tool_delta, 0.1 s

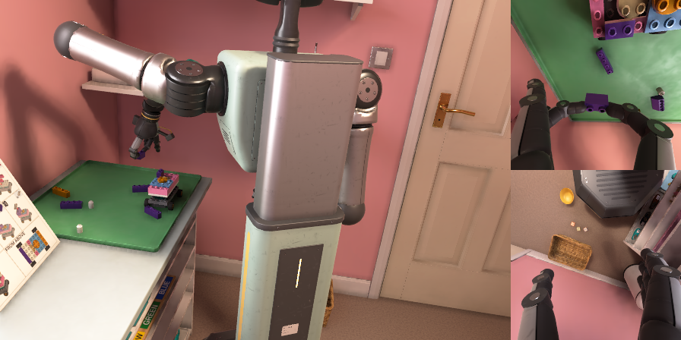R 137 709 1436, 0 100 0, -94 0 -33, 126, tips 0 -75 145, 23 74 147, 0 74 147, -23 74 147. L -346 580 1408, -26 95 15, -32 6 -95, 25, tips 0 23 129, 23 -84 143, 0 -20 130, -23 -78 145. Base. Camera 716, 3 39 92, 100 -9 0

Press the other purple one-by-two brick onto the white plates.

R500500500500500500500 L554501483497501491486t500484492i500496497m500524486r500500500 B500500500
